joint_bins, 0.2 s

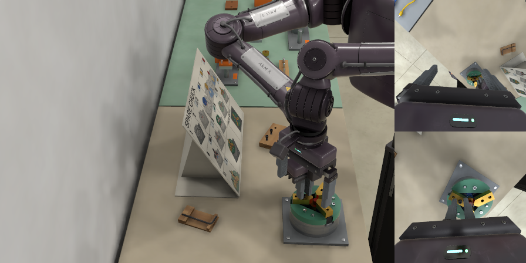R joints 82 27 -112 120 -71 -19 100, 311 -76 113, 0 0 -100, -99 16 0, 15. L joints 125 19 -116 91 -76 32 159, 506 81 367, 0 0 -100, 0 -100 0, 110. Torso joints 882. Base. Camera 1168 626 1161, -47 -64 -61, -78 63 -5

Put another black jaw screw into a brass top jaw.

132 131 130 133 125 131 127 36 128 128 128 128 128 128 128 255 128 128 128 128
